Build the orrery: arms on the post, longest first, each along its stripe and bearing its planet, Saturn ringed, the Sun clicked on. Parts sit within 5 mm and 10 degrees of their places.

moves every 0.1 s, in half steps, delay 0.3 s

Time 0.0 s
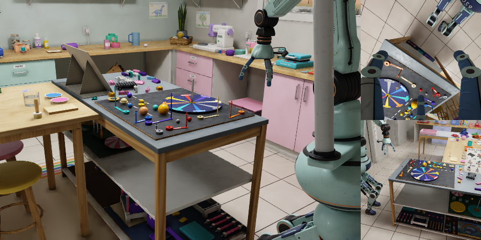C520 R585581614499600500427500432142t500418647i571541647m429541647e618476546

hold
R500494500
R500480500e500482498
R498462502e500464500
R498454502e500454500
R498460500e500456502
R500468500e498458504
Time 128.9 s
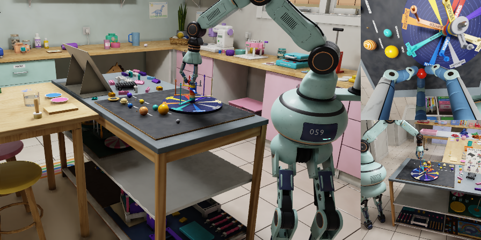C520 R512597678489599500599511496016t500485646i515509646m486508646e584495639

R501486604500494500500
R500494602500494500500
R500502596
R500512576502496500500
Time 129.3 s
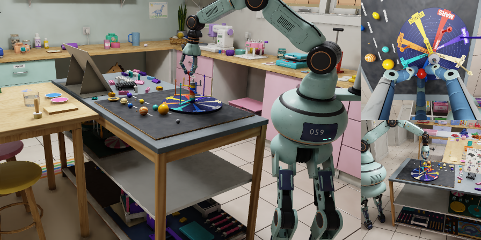C520 R512591701490599500599510501016t500485646i515509646m486508646e584503652

R501520554
R499520532
R500516514
R500510504
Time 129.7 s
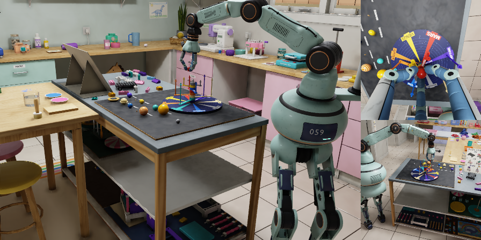C520 R512592718490599499599510504016t500485646i515509646m486508646e583514662

hold
Rt500507497i490496496
hold
hold
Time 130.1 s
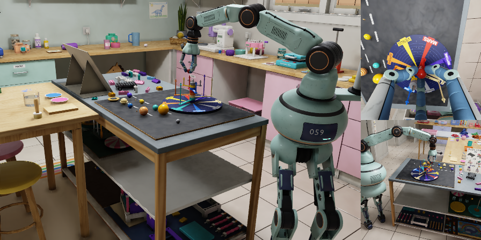C520 R512595723490599500599510505016t500485646i515509646m486508646e582519665

hold
R502508498498500500500
R504516496
R504518496
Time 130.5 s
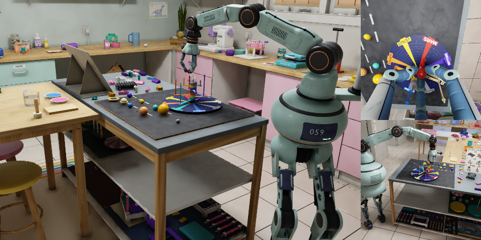C520 R512595723490599500599510505016t500485646i515509646m486508646e582519665

R502514498
R500512500
R500510500
R500506500
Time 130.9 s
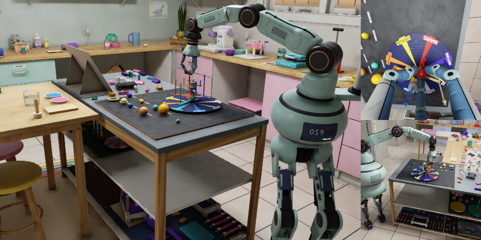C520 R513598722490599499599510505016t500485646i515509646m486508646e582519665

R500504500
hold
hold
hold
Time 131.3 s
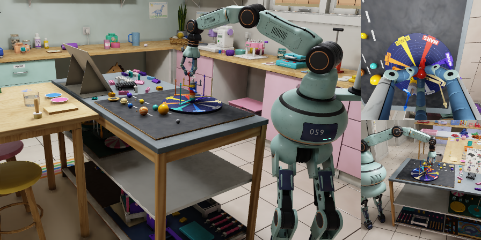C520 R513599722489599499599511505016t500485646i515509646m486508646e582519665

R500492500
R500482500
R500480502
R502488502
R500494500i491494495
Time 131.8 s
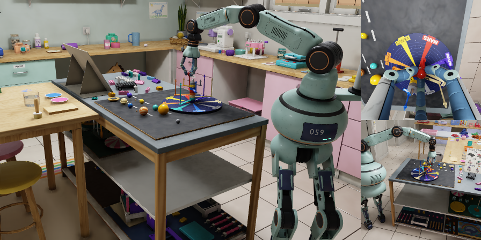C520 R513599722490599499599510505016t500485646i515509646m486508646e582519665

R500498500
hold
hold
hold
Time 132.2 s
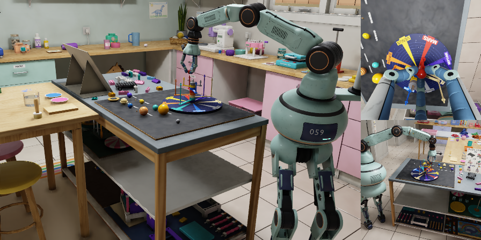C520 R513596722490599499599510505016t500485646i515509646m486508646e583518665

R500506500
R500512500
R500514500
R500512500
R500512500
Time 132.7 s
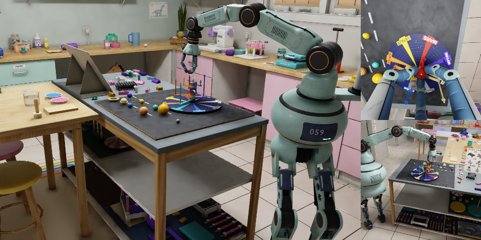C520 R513596722490599499599510505016t500485647i515509646m486508646e583518665

R500508500
R500504500
hold
hold
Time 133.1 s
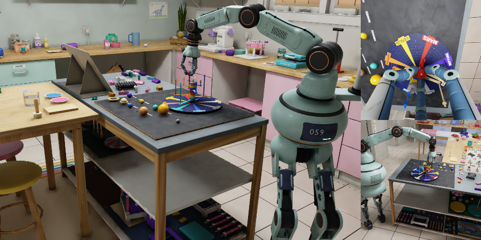C520 R513599722490599499599510505016t500485647i515509646m486508646e582519665

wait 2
R500504500t500503499i495497498m505498498
R500506500t500501500i499500500m501500500
R500506500t500498500i502501500m498501500
Rt500496500i504502500m496502500
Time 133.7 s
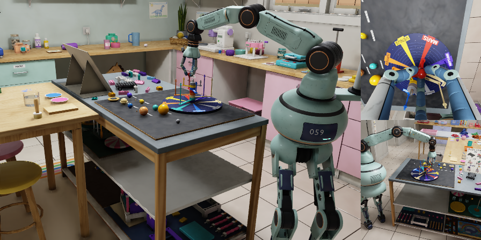C520 R513600722490599499599510505016t500485647i515509646m486508646e582519665

Rt500492500i505503500m495503500
Rt500493500
Rt500496500i502501500m498501500
hold
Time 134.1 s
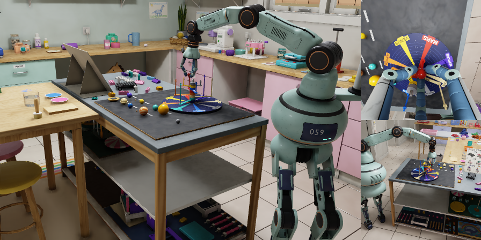C520 R513601722490599499599510505025t500481647i518511646m482510646e582520665

R500496500
R502482500
R502466498
R502454484
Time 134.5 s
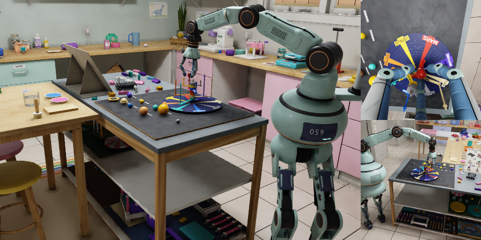C520 R513601722490599499599510505030t500476647i520512646m480511647e582520665

R499452462
R492464432500498498500
R486480410500498496500
R486494400500498496500
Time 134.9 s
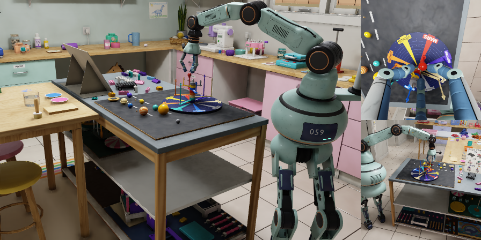C520 R514593720489599499599511505030t500476647i520512646m480511647e583516664

R484502398500498496500
R484508400500498496500
R484514402500498496500
R484518402500498496500
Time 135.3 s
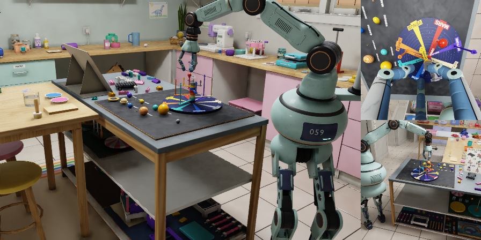C520 R511589700492600500599508506030t500476647i520512646m480511646e583504652

R484520400498498496500
R484524402498498496500
R484528402500498496500
R484532402500498498500
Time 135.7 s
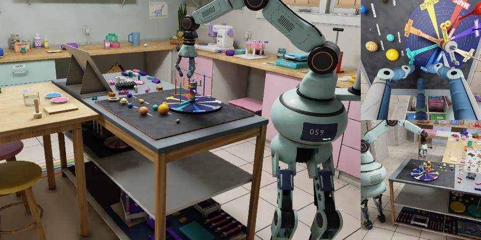C520 R507593676495600500600505508030t500476647i520512646m480511646e581498636

R484536404500498498500
R484542408500498498500
R486548412500498496500
R486556416
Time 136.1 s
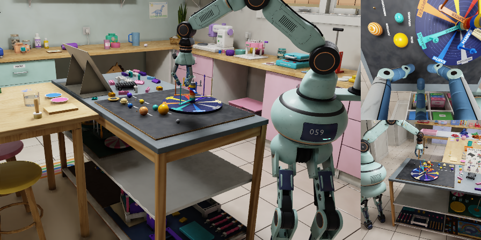C520 R504600654497600500600503509030t500476647i520512646m480511646e578498626

R488562420498498498500
R490566436
R491566452500498500500
R495558470
